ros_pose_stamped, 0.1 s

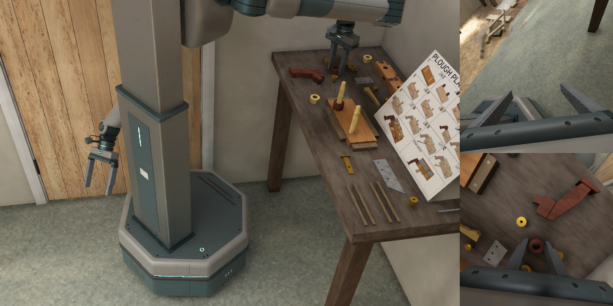R 634 -213 821, 0 0 -100, 9 100 0, 44. L -256 251 392, -56 -31 -77, -17 95 -26, 128. Base. Camera -848 -1064 1845, 53 51 -67, 71 -70 3
right_pose: {position: {x: 0.6338, y: -0.2134, z: 0.8210}, orientation: {x: -0.043, y: -0.999, z: -0.001, w: 0.000}}
right_gripper: {position: 0.0437}
left_pose: {position: {x: -0.2560, y: 0.2514, z: 0.3916}, orientation: {x: 0.042, y: -0.940, z: 0.151, w: 0.303}}
left_gripper: {position: 0.1280}
base: {forward: 0.0000, left: 0.0000, turn_left: 0.000}

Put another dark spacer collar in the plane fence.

right_pose: {position: {x: 0.6333, y: -0.2137, z: 0.8219}, orientation: {x: -0.043, y: -0.999, z: -0.001, w: 0.000}}
right_gripper: {position: 0.0003}
left_pose: {position: {x: -0.2560, y: 0.2516, z: 0.3917}, orientation: {x: 0.042, y: -0.940, z: 0.151, w: 0.303}}
base: {forward: 0.0000, left: 0.0001, turn_left: 0.000}
